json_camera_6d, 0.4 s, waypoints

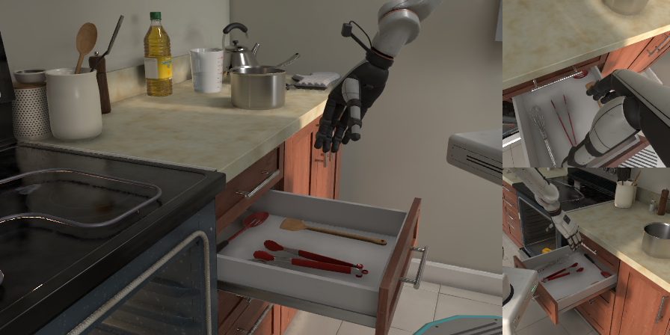R 203 -68 1251, -23 96 -17, -33 9 94, 136, tips 21 -16 175, 30 149 177, 6 149 178, -18 150 173, -40 147 146. Camera 1271, 0 -95 -32
{"arm": {"position": [0.203, -0.068, 1.251], "rotation": [-0.915, -0.270, -0.299, -0.333, 0.087, 0.939], "gripper": 0.136, "thumb": [0.021, -0.016, 0.175], "index": [0.030, 0.149, 0.177], "middle": [0.006, 0.149, 0.178], "ring": [-0.018, 0.150, 0.173], "little": [-0.040, 0.147, 0.146]}}

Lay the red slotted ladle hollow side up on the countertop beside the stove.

{"arm": {"position": [0.180, 0.036, 1.262], "rotation": [-0.664, -0.251, -0.704, -0.721, -0.035, 0.692], "gripper": 0.136, "thumb": [0.021, -0.015, 0.175], "index": [0.030, 0.148, 0.177], "middle": [0.006, 0.149, 0.178], "ring": [-0.018, 0.150, 0.173], "little": [-0.040, 0.147, 0.146]}}
